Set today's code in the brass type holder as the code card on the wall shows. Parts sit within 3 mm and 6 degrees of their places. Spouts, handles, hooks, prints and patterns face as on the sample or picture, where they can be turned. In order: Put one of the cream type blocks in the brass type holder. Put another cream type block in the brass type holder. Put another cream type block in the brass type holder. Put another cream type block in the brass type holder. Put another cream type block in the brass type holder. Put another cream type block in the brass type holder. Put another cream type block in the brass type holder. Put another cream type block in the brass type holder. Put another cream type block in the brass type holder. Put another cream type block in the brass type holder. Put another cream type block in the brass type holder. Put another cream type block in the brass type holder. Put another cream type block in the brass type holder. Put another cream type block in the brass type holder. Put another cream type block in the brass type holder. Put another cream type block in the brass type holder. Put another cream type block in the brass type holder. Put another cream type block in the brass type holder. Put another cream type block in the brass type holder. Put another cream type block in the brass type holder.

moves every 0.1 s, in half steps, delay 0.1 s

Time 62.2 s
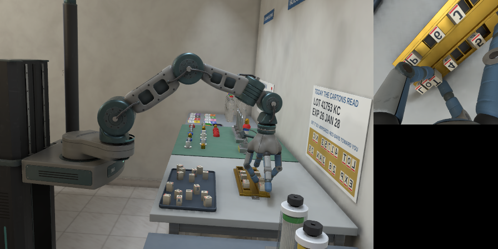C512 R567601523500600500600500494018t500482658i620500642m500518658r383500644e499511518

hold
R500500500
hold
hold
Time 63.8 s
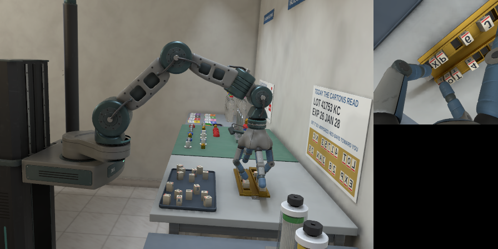C512 R555595514500600499600500505027t500477658i623500639m500523658r378500639e488502512

R404502430498476501500r499500499
R404504430498476501500
R406506429498476501500
R409508432498478501500
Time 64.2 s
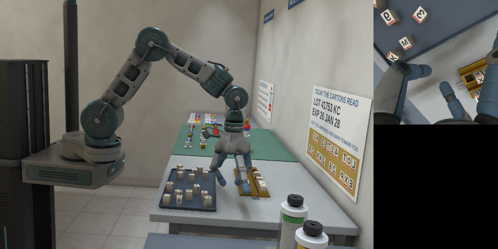C512 R534595499501600498597499523028t500477658i624500638m500523658r376500638e471494503

R431510448498484501500
R455510469499490503500
R479508486499494503500
hold
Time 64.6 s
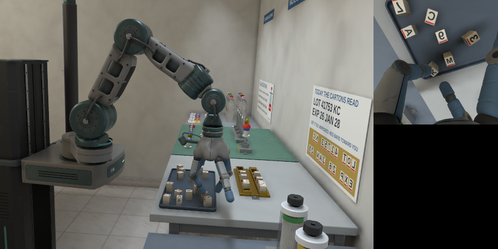C512 R520597488502600497594499535028t500477658i624500638m500523658r376500638e460490498

hold
hold
R503512501500502500500
R502522499
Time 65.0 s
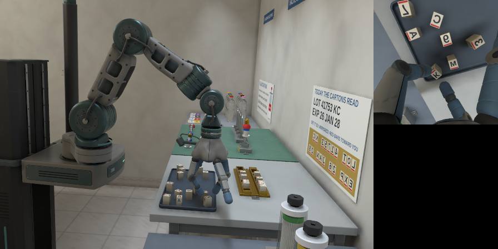C512 R519598488501600497593500536028t500477658i624500638m500523658r376500638e460490497

R500526500500502500500
R500522500t500505500m500494500
R500516500
Rt500505500m500494500
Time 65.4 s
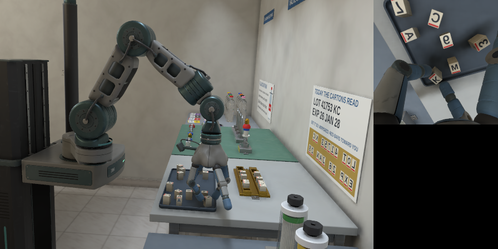C512 R519603488501600497594500535026t500478658i624500638m500522658r376500638e463492497

Rt500506500m500494500
R500498500t500502499m500497499
R500490500i499500501m500496498r502500502
R500476500i498500502m500496497r503500503
